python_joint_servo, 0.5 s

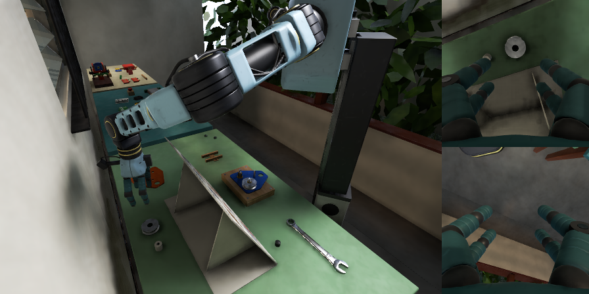R joints 90 118 -83 136 -85 95 -153, 264 -428 384, 0 0 -100, 99 -17 0, 56, tips 19 -36 130, 19 36 131, -19 36 131, -19 -36 131. L joints 57 71 -83 87 -99 65 -40, 438 432 160, -1 0 -100, 54 -84 0, 61, tips 19 39 131, 19 -39 131, -19 -39 131, -19 39 131. Torso joints 934. Base. Camera 1 823 620, 35 -79 -50, -92 -39 -2
right.servo_j([1.579, 2.068, -1.452, 2.368, -1.488, 1.657, -2.672])
right.gripper.move(0.056)
right.move_thumb(0.019, -0.036, 0.130)
right.move_index(0.019, 0.036, 0.131)
right.move_middle(-0.019, 0.036, 0.131)
right.move_ring(-0.019, -0.036, 0.131)
left.servo_j([0.996, 1.245, -1.451, 1.515, -1.731, 1.142, -0.705])
left.gripper.move(0.061)
left.move_thumb(0.019, 0.039, 0.131)
left.move_index(0.019, -0.039, 0.131)
left.move_middle(-0.019, -0.039, 0.131)
left.move_ring(-0.019, 0.039, 0.131)
torso.move(0.934)
base.move(0.000, 0.000, 0.000)

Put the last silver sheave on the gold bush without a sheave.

right.servo_j([1.579, 2.069, -1.452, 2.369, -1.488, 1.658, -2.672])
right.gripper.move(0.057)
right.move_thumb(0.019, -0.037, 0.130)
left.servo_j([0.917, 1.105, -1.547, 1.319, -1.739, 0.954, -0.734])
left.gripper.move(0.062)
